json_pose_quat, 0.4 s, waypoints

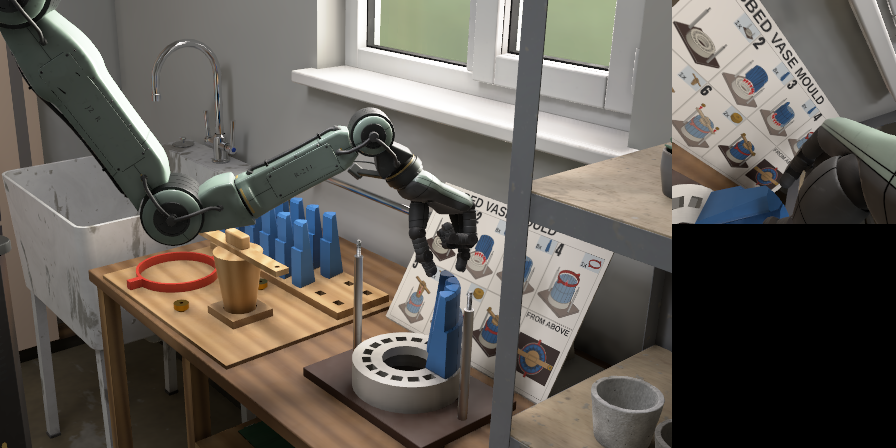R 505 -497 231, -20 -28 -94, 87 -49 -3, 21, tips 19 28 148, 20 85 150, 8 52 89, -14 49 79. Camera -701 -1155 814, 75 56 -35, 59 -80 0
{"arm": {"position": [0.505, -0.497, 0.231], "rotation": [0.074, 0.848, 0.500, -0.159], "gripper": 0.021, "thumb": [0.019, 0.028, 0.148], "index": [0.020, 0.085, 0.150], "middle": [0.008, 0.052, 0.089], "ring": [-0.014, 0.049, 0.079]}}

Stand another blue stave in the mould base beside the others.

{"arm": {"position": [0.505, -0.497, 0.257], "thumb": [0.020, 0.028, 0.148], "middle": [0.008, 0.052, 0.090]}}
